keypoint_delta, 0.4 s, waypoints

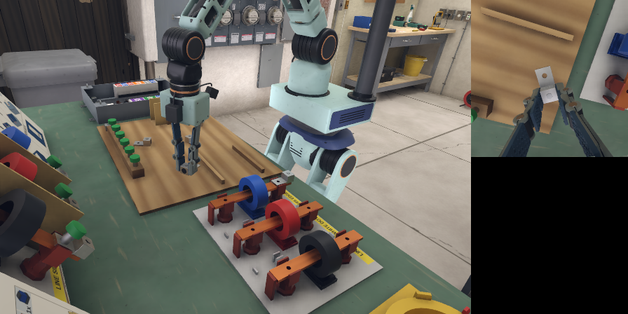R -100 403 681, 0 100 0, 88 0 -47, 24. Base. Camera 491, 3 48 87, 100 -5 0

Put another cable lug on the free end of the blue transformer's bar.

R560480408527501493475501502 B500500500
